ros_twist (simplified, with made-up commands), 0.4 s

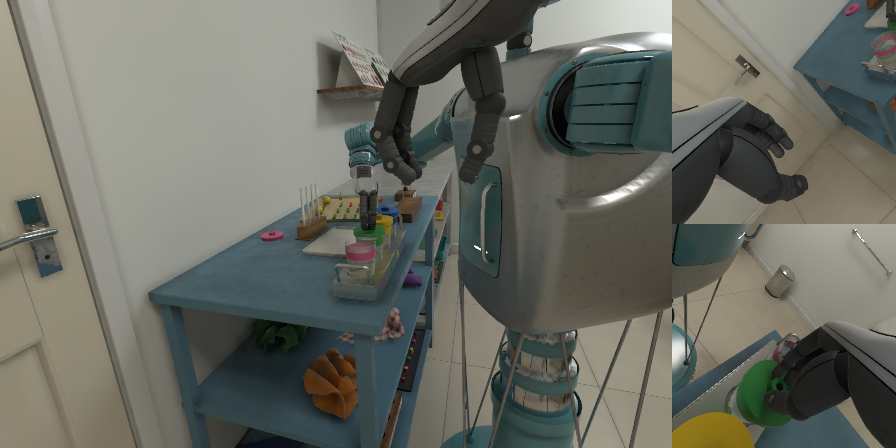R 328 -179 132, 0 1 -100, 10 99 1, 18, tips 16 32 124, 21 63 126, 3 66 125. L 299 337 331, 0 0 -100, -87 50 0, 34, tips 15 -22 124, 21 -71 125, 5 -72 126. Base. Camera 382 656 378, 3 -96 -28, -100 -1 -7

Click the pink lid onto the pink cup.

right_twist: {linear: {x: 0.093, y: -0.102, z: 0.046}, angular: {x: 0.00, y: 0.00, z: -0.39}}
right_gripper: {position: 0.035}
right_thumb: {thumb_x: 0.000, thumb_y: -0.018, thumb_z: 0.000}
right_index: {index_x: 0.000, index_y: 0.014, index_z: 0.000}
right_middle: {middle_x: 0.002, middle_y: 0.013, middle_z: 0.000}
left_twist: {linear: {x: 0.000, y: 0.000, z: 0.000}, angular: {x: 0.00, y: 0.00, z: 0.00}}
left_gripper: {position: 0.034}
left_thumb: {thumb_x: 0.000, thumb_y: 0.000, thumb_z: 0.000}
left_index: {index_x: 0.000, index_y: 0.000, index_z: 0.000}
left_middle: {middle_x: 0.000, middle_y: 0.000, middle_z: 0.000}
cmd_vel: {linear: {x: 0.000, y: 0.000}, angular: {z: 0.000}}
